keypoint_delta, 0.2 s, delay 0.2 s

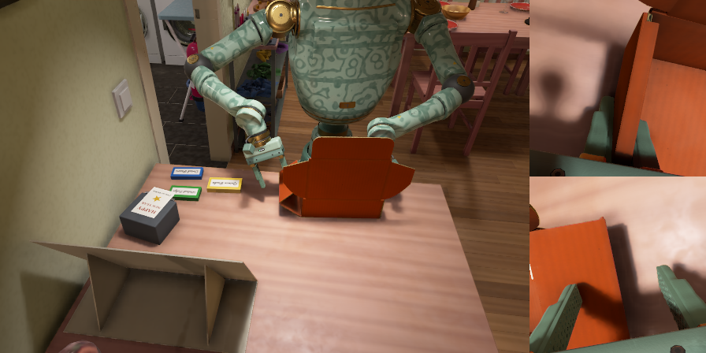R 25 742 908, 34 87 -35, -93 37 3, 72. L 337 806 882, 0 92 -40, -100 2 4, 9. Base. Camera 826, -1 63 78, 100 1 0

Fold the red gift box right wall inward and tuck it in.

R548495498501491483493495484 L498508502507497495498497495 B500500500
